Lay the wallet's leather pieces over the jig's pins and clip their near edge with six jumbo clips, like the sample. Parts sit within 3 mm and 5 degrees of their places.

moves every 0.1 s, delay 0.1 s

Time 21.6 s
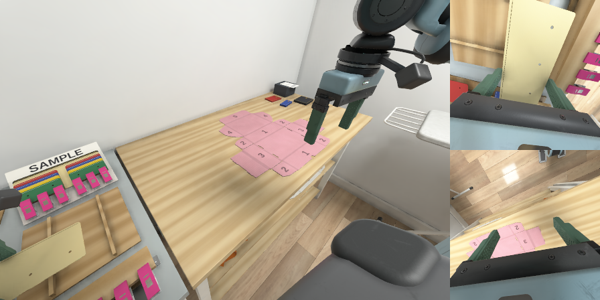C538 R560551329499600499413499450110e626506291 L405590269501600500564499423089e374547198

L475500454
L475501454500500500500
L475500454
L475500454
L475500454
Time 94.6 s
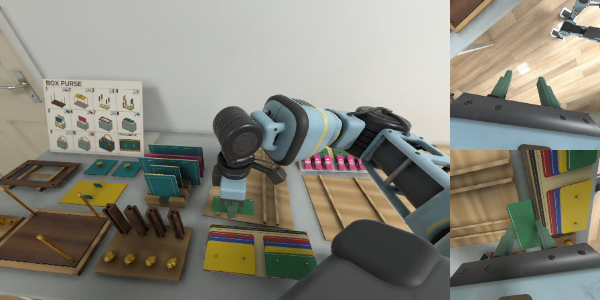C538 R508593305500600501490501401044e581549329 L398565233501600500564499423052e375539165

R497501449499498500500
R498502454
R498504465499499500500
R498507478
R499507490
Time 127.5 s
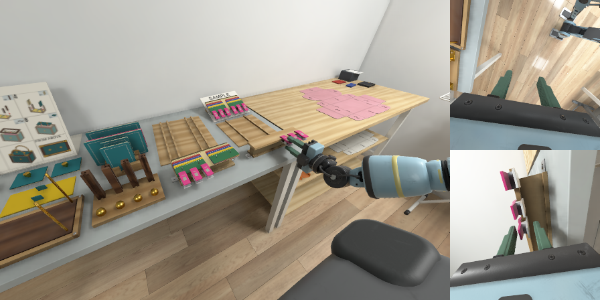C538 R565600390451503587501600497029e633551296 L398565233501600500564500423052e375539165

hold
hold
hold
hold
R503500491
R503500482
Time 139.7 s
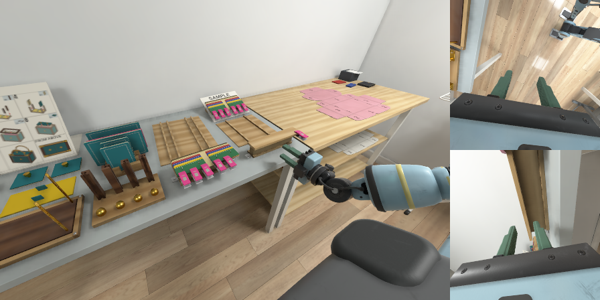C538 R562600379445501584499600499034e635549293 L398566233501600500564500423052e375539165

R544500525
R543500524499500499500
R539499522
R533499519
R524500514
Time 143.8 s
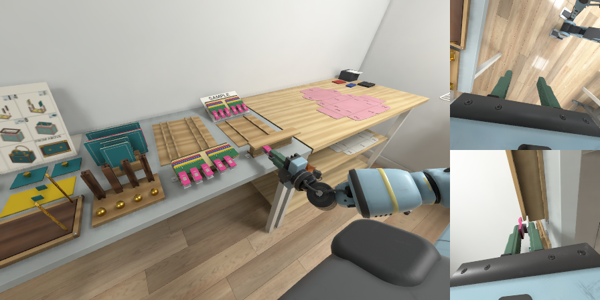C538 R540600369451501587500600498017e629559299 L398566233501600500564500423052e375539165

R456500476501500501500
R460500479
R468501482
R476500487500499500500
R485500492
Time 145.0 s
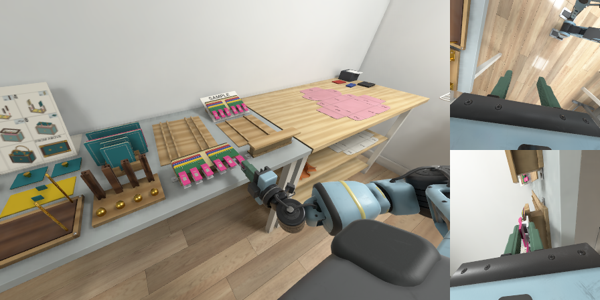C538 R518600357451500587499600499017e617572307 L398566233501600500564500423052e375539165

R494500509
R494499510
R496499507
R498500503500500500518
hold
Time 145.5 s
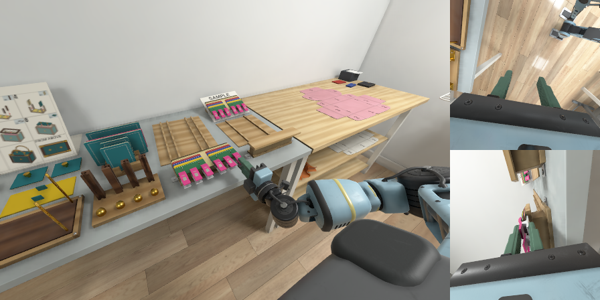C538 R515600361451498587496600500017e615573308 L398566233501600500564500423052e375539165

R500500500
hold
hold
hold
R505500493
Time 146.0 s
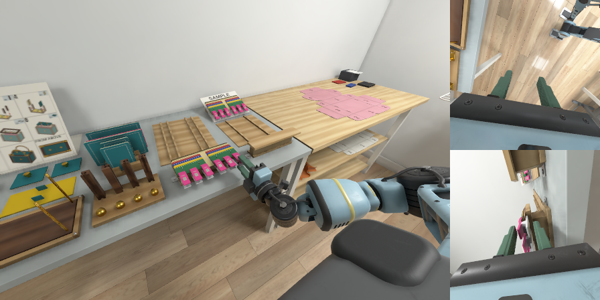C538 R515600361451498587496600500035e615573308 L398566233501600500564500423052e375539165

R510500484
R515498477
R519496474
R524489477
R528484483
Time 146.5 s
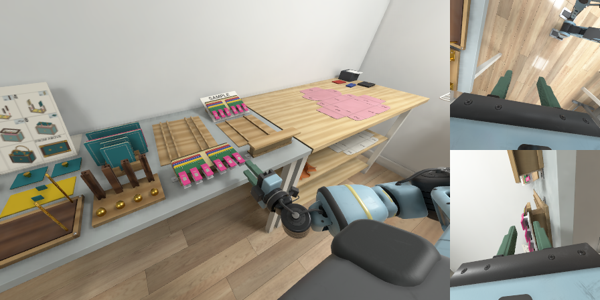C538 R523598350451499587496600500035e623568303 L398566233501600500564500423052e375539165

R523485489
R515489494
R508494498
hold
R501500500
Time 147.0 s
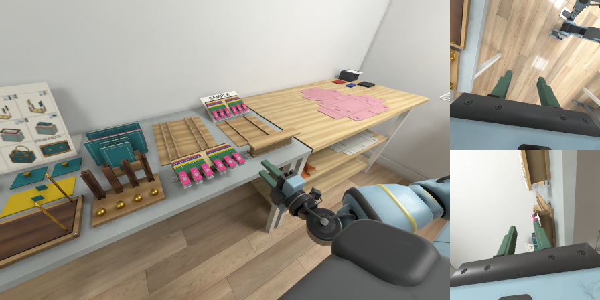C538 R532592346451498587496600500035e629560299 L398566233501600500564500423052e375539165

hold
hold
hold
hold
hold
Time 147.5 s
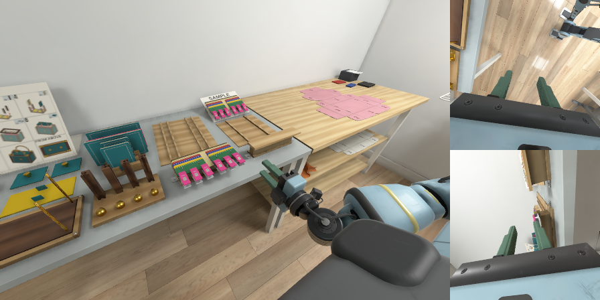C538 R532592346451498587496600500035e630560299 L398566233501600500564500423052e375539165

hold
hold
hold
hold
hold
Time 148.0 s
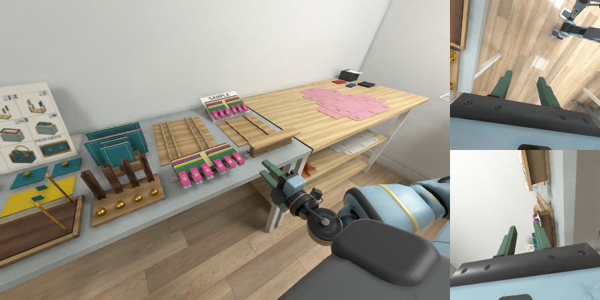C538 R532592346451498587496600500035e630560299 L398566233501600500564500423052e375539165

done
